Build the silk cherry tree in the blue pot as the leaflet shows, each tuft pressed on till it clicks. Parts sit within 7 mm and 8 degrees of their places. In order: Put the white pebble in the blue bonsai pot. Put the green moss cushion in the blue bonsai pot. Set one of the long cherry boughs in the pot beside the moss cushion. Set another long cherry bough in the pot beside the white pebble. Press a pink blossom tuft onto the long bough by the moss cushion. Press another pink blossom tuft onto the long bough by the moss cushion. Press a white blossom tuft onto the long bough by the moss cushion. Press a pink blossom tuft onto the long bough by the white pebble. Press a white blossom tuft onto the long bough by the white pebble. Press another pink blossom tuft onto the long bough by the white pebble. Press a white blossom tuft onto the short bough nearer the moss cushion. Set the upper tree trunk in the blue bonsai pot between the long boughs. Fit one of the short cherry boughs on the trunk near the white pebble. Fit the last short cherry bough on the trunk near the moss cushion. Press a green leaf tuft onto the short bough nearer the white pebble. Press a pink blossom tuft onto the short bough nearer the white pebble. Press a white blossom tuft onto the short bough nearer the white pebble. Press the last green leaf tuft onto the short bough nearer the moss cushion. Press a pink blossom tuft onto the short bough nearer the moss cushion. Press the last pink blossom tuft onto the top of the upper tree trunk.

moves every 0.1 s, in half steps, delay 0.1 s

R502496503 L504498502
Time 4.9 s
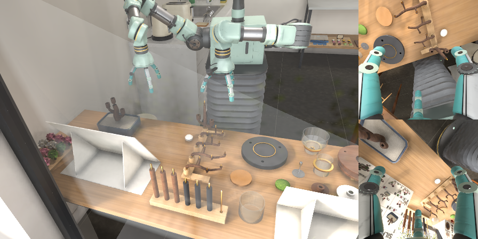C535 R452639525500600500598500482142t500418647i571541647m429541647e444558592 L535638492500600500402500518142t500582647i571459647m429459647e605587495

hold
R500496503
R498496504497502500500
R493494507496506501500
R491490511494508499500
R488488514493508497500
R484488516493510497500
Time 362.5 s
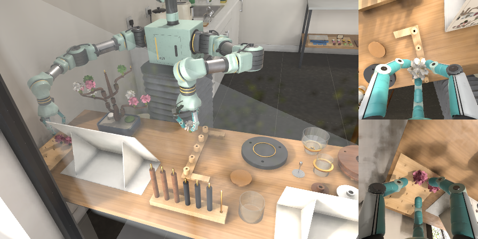C535 R330687511496600497594503467051t500467646i529517647m471517647e359619578 L499659462499600500400499506034t500525646i523488646m479488646e563604493

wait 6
R502496503
hold
hold
R505514504t500501500i498499499m503498499
R505534504t500504499i493496498m507496498
R506554505t500501500i499499500m502499500
R505560504t500503499i495497499m504497499
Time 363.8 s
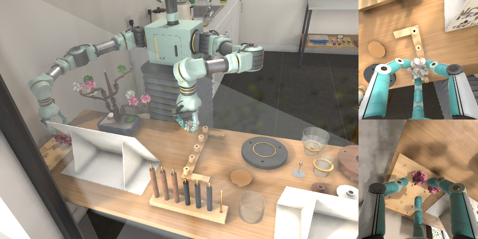C535 R330689511496600497594503467046t500468646i527515646m474515646e359620578 L499659462499600500400499506034t500525646i523488646m479488646e563604493

R504556502t500499501i502501501m497501501
R502544503
R502524503t500499501
R502508503
hold
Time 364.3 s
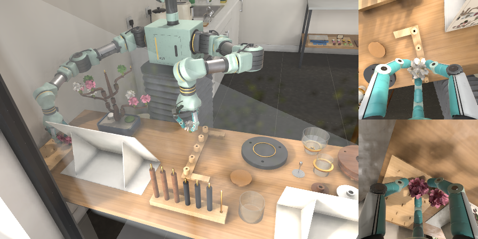C535 R331701511496600497594503467046t500468647i526515646m473515647e361627576 L499659462499600500400499506034t500525646i523488646m479488646e563604493

hold
Rt500504500i497498500m504498500
Rt500505500i496498500
Rt500505500i496498500m505498500
Rt500505500i496498500m505498500
Rt500503500i496498500m502499500
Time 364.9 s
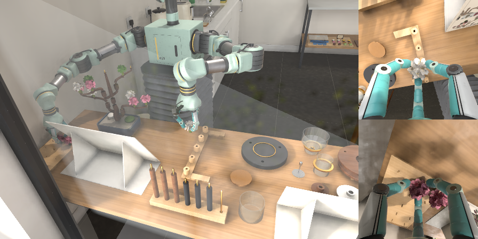C535 R330701511496600497594503467038t500473647i524514646m476514647e361627576 L499659462499600500400499506034t500525646i523488646m479488646e563604493

Rt500503499i496498499m504497499
Rt500505498i493496497m507495497
hold
Rt500505498
hold
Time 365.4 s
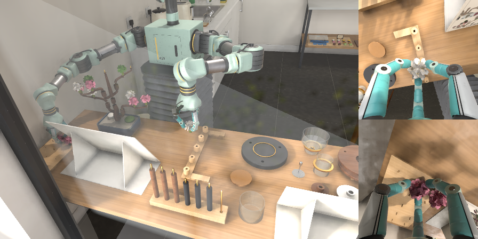C535 R330701511496600497594503467036t500474647i522513647m477513647e361627576 L499659462499600500400499506034t500525646i523488646m479488646e563604493

Rm507497497
hold
hold
R502484503t500510496i489493495m512493495
R502468503t500515493i481489490m519489490
R503448505500496500500t500517493i479488489m521488489
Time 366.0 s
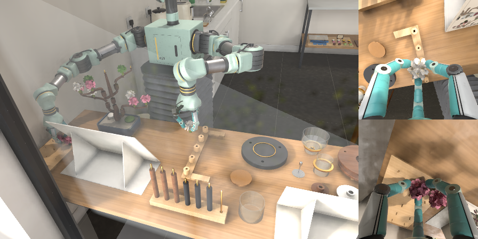C535 R331701511496600497594503467035t500475646i522513646m478513646e361627576 L499659462499600500400499506034t500525646i523488646m479488646e563604493

R505436507500492500500
R507414507500486500500t500516493
R511396509500482500500m520487489
R519380513500478500500
R527372520500474500500
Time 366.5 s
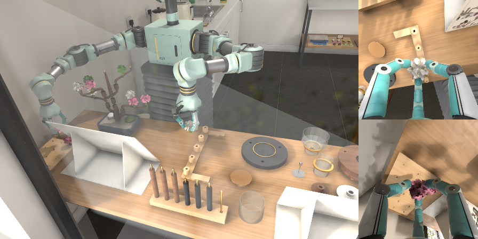C535 R331685511496600497597503474034t500475646i522513646m479513646e358618580 L499659462499600500400499506034t500525646i523488646m479488646e563604493

R537372525500470500500
R545374529500470497500
R552378534500468497500
R558382537500468497500
R565386542500466500500
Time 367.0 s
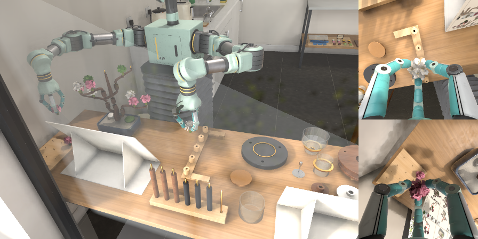C535 R339657516497600496600502496034t500475646i521513646m478513646e354600589 L499659462499600500400499506034t500525646i523488646m479488646e563604493

R571392545500466500500
R578398550502466499500
R583404551500464497500
R587410553500464497500
R591414555502464499500
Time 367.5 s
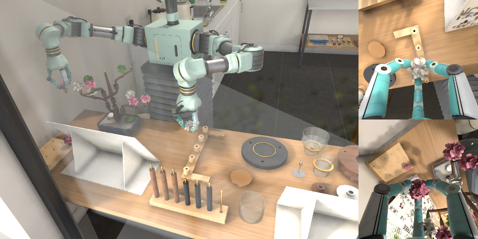C535 R355633526499600495597503523034t500475646i521513646m478513646e353586600 L499659462499600500400499506034t500525646i523488646m479488646e563604493

R594420558502466499500
R597426561502466499500
R601434563500466497500
R605440565500466497500
R608448565500468497500
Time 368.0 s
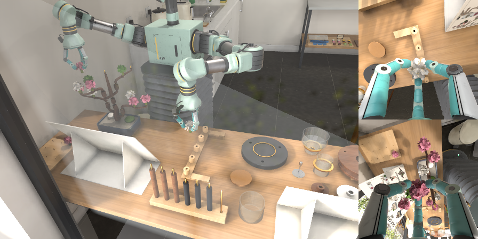C535 R377616540500600495587502549034t500475646i521513646m478513646e355576607 L499659462499600500400499506034t500525646i523488646m479488646e563605493

R609458567500470500500
R613470569500470500500
R612484570502472499500
R601504563500476497500
R584524553500480497500
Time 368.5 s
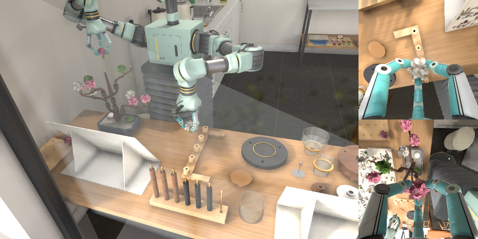C535 R401607555501600495573503568034t500475646i521512646m478513646e358571610 L499659462499600500400499506034t500525646i523488646m479488646e563605493

R557536535500484497500
R534538520500490497500
R513528508500494497500
R505518504
hold
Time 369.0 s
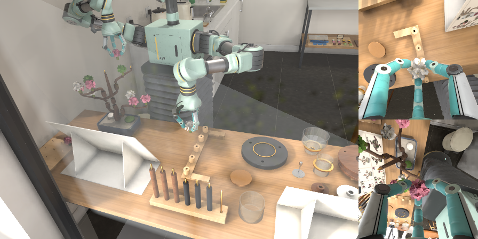C535 R414615563503600495564502576033t500475646i521512646m478513646e357574606 L499659462499600500400499506034t500525646i523488646m479488646e563605493

hold
hold
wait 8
R500500503
hold
hold
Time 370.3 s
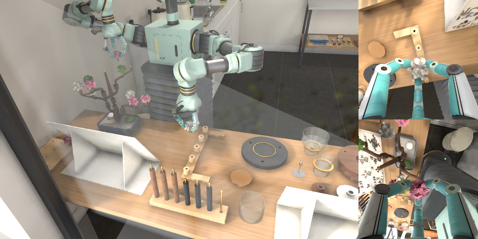C535 R414616563503600495564501577033t500475646i521512646m478513646e357574606 L499659462499600500400499506034t500525646i523488646m479488646e563605493

Rm519486489
hold
hold
R501512502501498502500
R503526500501498504500
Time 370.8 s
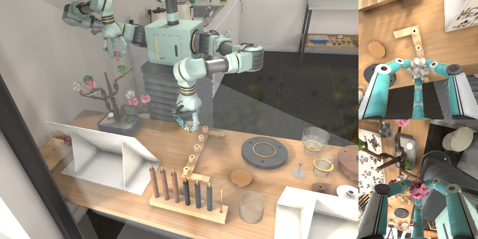C535 R413616563503600495564501577033t500475646i521512646m478512646e357574606 L499659462499600500400499506034t500525646i523488646m479488646e563605493

R503536500
R502534503
R501528504
R501522504500500500500
R500518503
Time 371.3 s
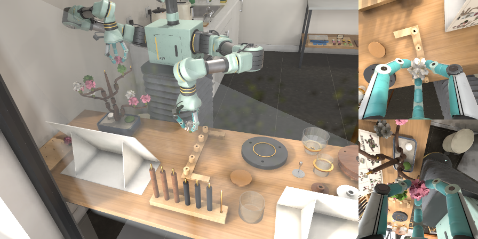C535 R414623563501600496564502577033t500475646i521512646m478512646e356577604 L499659462499600500400499506034t500525646i523488646m479488646e563605493

R501516502
hold
R501504502
hold
hold
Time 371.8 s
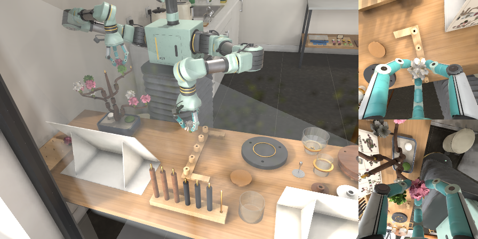C535 R414626562501600496564502577033t500475646i521512646m478512646e355579603 L499659462499600500400499506034t500525646i523488646m479488646e563605493

hold
R501502504
R501508504
R501512504
R501514504
R501514504
R501514504i481487490
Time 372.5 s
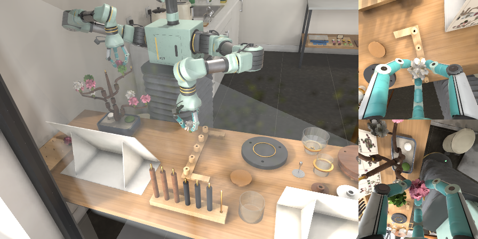C535 R414628563501600496563502577033t500475646i521513646m478512646e355581603 L499659462499600500400499506034t500525646i523488646m479488646e563605493

hold
hold
Lt501487495i484512492m510505496
hold
hold
R499504498t500508497i490493495m510492496
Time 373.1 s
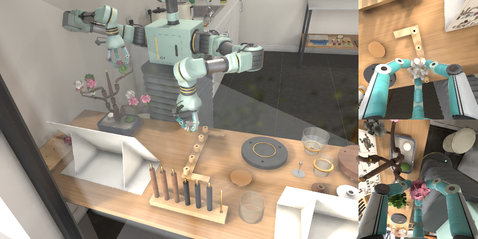C535 R414629564501600496564502577034t500476646i521513646m478513646e354581603 L499659462499600500400499506034t500525646i523488646m479488646e563605493

R499502498t500500501i499500500m501500500
Rt500498500i501500500m499500500
R500500500t500497500i502500500m498500500
R500498500t500496500i502500500m497500500
R501492502t500494500i504502500m495502500
R501478504i504502500m495502500
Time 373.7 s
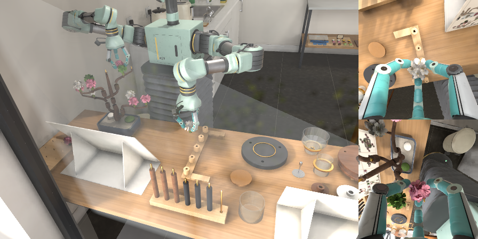C535 R414629563502600496564502577043t500471646i525515646m474515646e355581602 L499659462499600500400499506034t500525646i523488646m479488646e563605493

R502462506t500496500
R499448506
R493438505
R474428501i501500500
R453422499 L498496504
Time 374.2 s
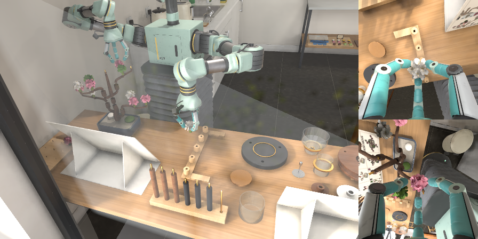C535 R412618563501600496563502577050t500467646i529517646m471517646e356576606 L499659462499600500400499506034t500525646i523488646m479488646e563605493

R424426493501500502500 L492488516
R405436487 L481476531
R389452476501500502500 L466460552500502500500
R383466468 L454448570500504500500
R384482458501500502500 L445438584500506500500
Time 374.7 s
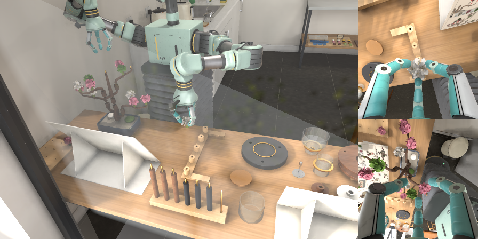C535 R394606560502600497563502577051t500467646i529517647m471517646e356572615 L495654468499600500400499506034t500525646i523488646m479488646e562603493

R385494449 L440434592500508500500
R391508440 L438430596498510501500
R395520432 L438428596498514501500
R404536428 L438428596498514501500t501487495m510506496
R412548422 L438428596501516502500t501487495
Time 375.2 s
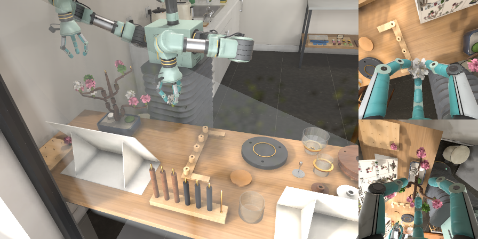C535 R369606546502600497563501577051t500467646i529517647m471517646e357571614 L481639488499600499401499514034t500525646i523488646m479488646e552594492

R423560420502500503500 L438430596501518502500t501487495
R431568421 L438430596501518502500t501487495
R442578423 L438434599498518501500t501487495
R451588424 L436438600498518501500
R459596429 L434444604500520503500t501487495
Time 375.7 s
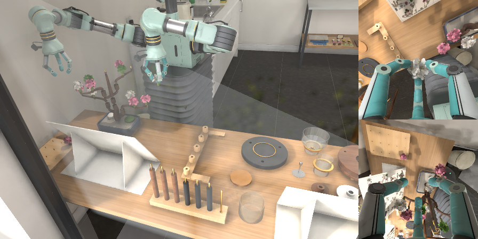C535 R353621529501600499563500577051t500467646i529517647m471517646e358577600 L466624509498600498404498528034t500525646i523488646m479488646e535583493

R467602433 L432450605500520503500t501486494i483513491m511507495e397468525
R473608438500500503500 L431458606500518503500t501487495i484512492m510506496
R479612444 L429466607501516502500t501487495
R485614452 L430476609501514502500t501487495
R490616458 L430484612501514502500t501487495
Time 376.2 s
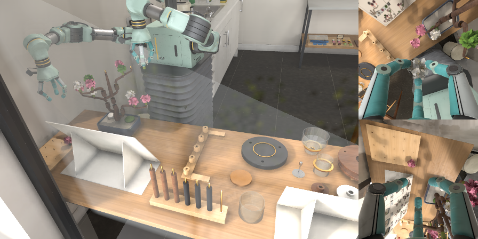C535 R345645514501600500563500577051t500467646i529517647m471517646e359590585 L449614533497600498409498541034t500525646i523487646m479488646e512574499

R493618466 L429492610500512503500t501487495
R496620474 L430500609500510503500
R498616480501500502500 L437506597498508501500t501485494i483514491m512507495e405504556
R500608486 L447510584t501486495i484513492m510506496
R503588490 L461508562501502502500t501487495m509506496
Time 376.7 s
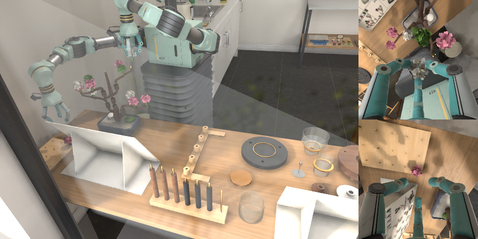C535 R343672507501600500563499577051t500467646i529517647m471517646e360607576 L433614557496600497413498549034t500525646i523488646m479488646e488571511

R503568498 L474506543t501487495
R504546499 L487502527
R504530502 L494502516
R504514502
hold
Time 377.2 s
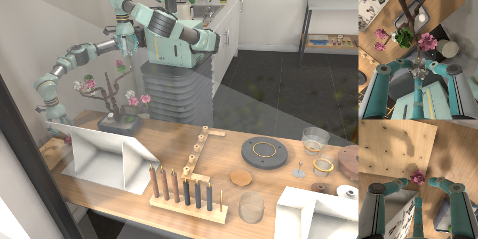C535 R343686506500600500563500577051t500467646i529517647m471517646e362616573 L427616564495600498413497549034t500525646i523488646m479488646e479572518

hold
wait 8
R506494501
hold
hold
hold
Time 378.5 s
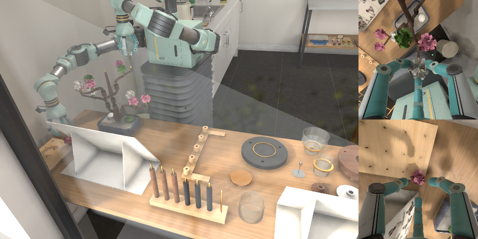C535 R343686506500600500563500577051t500467646i529517647m471517646e362617574 L427616564495600498413497549034t500525646i523488646m479488646e478572518

L506512505496502501500
L507526510490502500500
L508534511488504501500
L506532508
L505528504
L504524502
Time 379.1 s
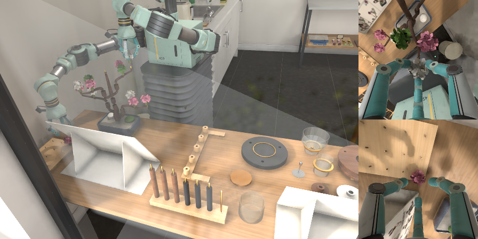C535 R343686506500600500563500577051t500467646i529517647m471517646e362617573 L428622566495600492414499551034t500525646i523488646m479488646e476574518

L503520500
L503518500
hold
hold
hold
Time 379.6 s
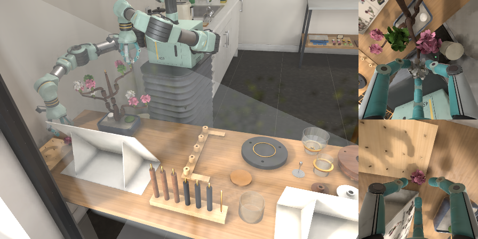C535 R343686506500600500563500577051t500467646i529517647m471517646e362617573 L428626566495600492414499551034t500525646i523488646m479488646e475577517

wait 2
L504506502
L504514502
L504520502
L504518502
L504512502
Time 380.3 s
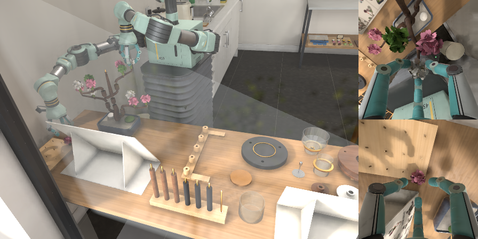C535 R343686506500600500563500577051t500467646i529517647m471517646e362617573 L428628566495600492414499551034t500525646i523488646m479488646e475578517

L502506499498500501500t501484494i484515491m512506495
Lt501483493i482516489m515508493
L500502497t501481492i480517488m517509492
Lt501482492
R504500502t500502500i498499500m502499500 Lt501483492i481517488
R504516502i496498499m504498499 Lt501483492
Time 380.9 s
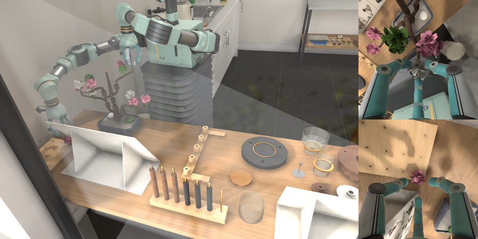C535 R343686506500600500563500577051t500467646i529517647m471517646e362617573 L429630566495600492414500551033t500525646i522487646m479488646e475579517

R504536502i499499500m502499500
R504554502t500502500i496498499m503498499
R504562499t500500501i501501501m499500501
R503558500
R503546500
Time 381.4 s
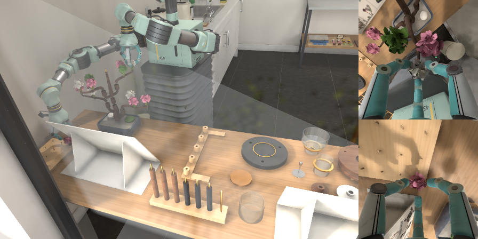C535 R343695506500600500563500577044t500469646i526515646m474515646e363622572 L429630566495600492414500551033t500525646i522487646m479488646e475579517

R502526503
R504510502
hold
hold
Rt500505500i496497500m504498500
Rt500506500i495497500m505497500
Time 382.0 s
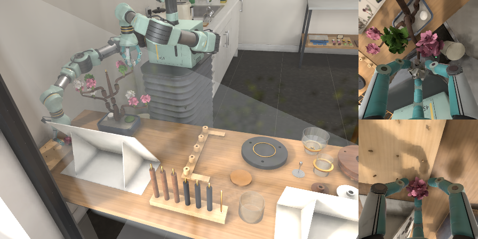C535 R343702506500600500563500577047t500469647i527516647m473516647e364626572 L429630566495600492414500551033t500525646i522487646m479488646e474579517

Rt500506500i495497500m505497500
Rt500506500i495497500m505497500
Rt500503499i496498499m503498499
Rt500506497i492496496m507496496
Ri492495496m508495496
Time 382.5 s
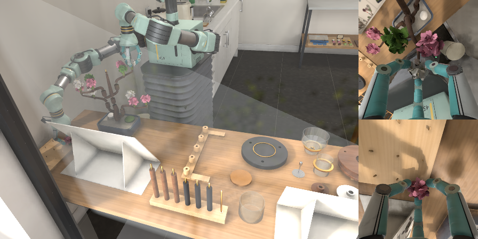C535 R343701506500600500563500577037t500474647i523514648m476513647e364626572 L429630566495600492414500551033t500525646i522487646m479488646e474579517

Rm508496497
hold
hold
R501484502t500510496i487493495m513493495 L499500498t500491497i491509496m509504497
R501470502t500516493i480489490m520489490 L499498498t500501500i499500500m501500500
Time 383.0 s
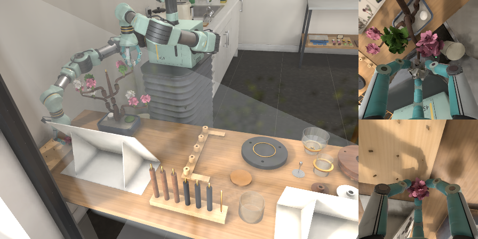C535 R343701506500600500563500577036t500475647i523513647m477513646e364626572 L429630566495600492414500551034t500525646i522487646m479488646e475579517

R501454502500498500500t500518493i478487489m522487489 L500496497t500501500i501499500m499499500
R503444505t500517493 L500496497t500502500i502499500m498499500
R504426509500496500500 L502496499t500503500i503499500m497498500
R507408517500494500500 L503492500t500506500i506498500m495497500
R511390526499492498500 L505478504i504498500m495497500
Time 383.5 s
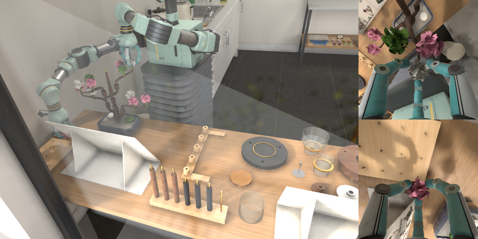C535 R343690506500600500562500578034t500476646i522513646m478513646e362620574 L428629566495600492414500551041t500529646i525485646m475486647e475579517

R516382536500492497500 L506462505
R520380545500492497500t500512495i485492493m515490493 L506452505
R526382550500492497500t500513495i483491492m517489492 L508450501t500501500e510474507
R530386555500490497500t500515493i480489490m519487490 L513444493500498500500
R534388554502490499500t500517493i478488489m521486489 L518436484
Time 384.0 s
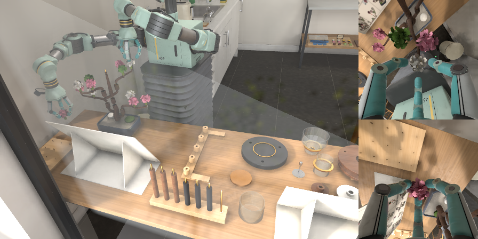C535 R347662517502600499556500583034t500476646i522513646m478513646e355601587 L429620566495600492414499551050t500533646i528484646m471483647e477572519

R540390555503490498500 L531434468500496500500i501500500
R545392556503490498500i479488489 L547442452500496500500
R552396556502490496500 L562468431502492499500
R558398554500488497500 L570494416502490499500
R564400552500488497500 L576516406503488498500e586530428
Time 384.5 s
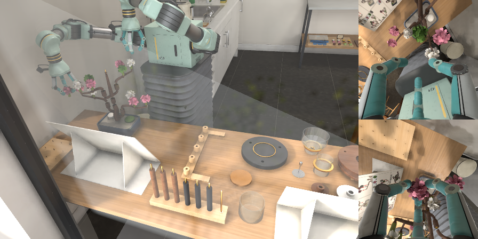C535 R356640528503600500550498587034t500476646i522513646m477513646e353590597 L438610556495600492412499547051t500533646i529484646m471483647e488566515

R569402549500488497500 L576524404503486498500e592538429
R576406544502490499500 L578528402503484498500
R584410538502490499500 L578528402502482499500
R593414530503490498500 L579528404502480499500
R600420522502490496500 L579528404502480499500
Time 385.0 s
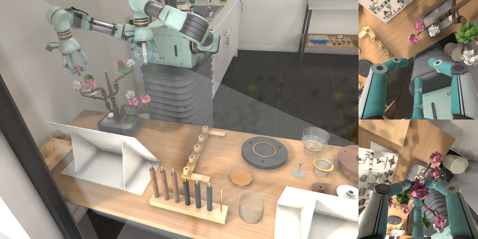C535 R372619538504600501542498591034t500476646i521513646m477513646e355578605 L455616534497600494407499536051t500533646i529484646m471483647e510573500

R604430512500492497500 L579528404503480498500
R607440505500492497500 L578528402503480498500
R599458498502494499500 L576528404503480498500
R586476490502494499500 L576526404502480499500
R562496490 L576526404502482499500
